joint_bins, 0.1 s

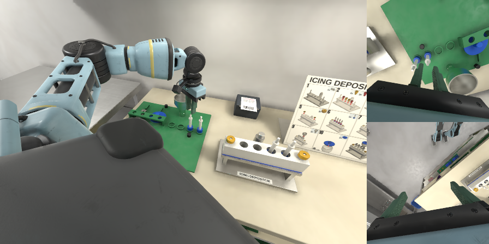R joints 4 131 41 106 -44 98 -141, 349 -314 1304, 0 0 -100, 0 100 0, 110. L joints 119 65 -107 96 95 -85 24, 477 419 1018, 0 0 -100, 10 99 0, 24. Torso joints 481. Base. Head 48 43. Camera 115 62 1409, 49 55 -68, 75 -67 0

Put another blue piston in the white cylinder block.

128 128 128 128 128 128 128 255 126 128 127 128 127 131 128 55 128 128 128 128 128 128
